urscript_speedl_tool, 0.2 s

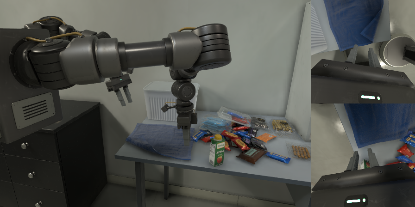R 120 409 766, 10 99 -3, 27 0 96, 28. L -141 298 946, 32 95 -7, -62 15 -77, 32. Camera 1197, -1 31 95, 100 2 0

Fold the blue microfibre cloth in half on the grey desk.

speedl(in_tool([0.007, 0.001, 0.020, -0.02, -0.07, 0.00]), a=5) # right
rq_move(191) # right
speedl(in_tool([0.021, 0.002, 0.087, 0.19, 0.06, -0.63]), a=5) # left
rq_move(181) # left
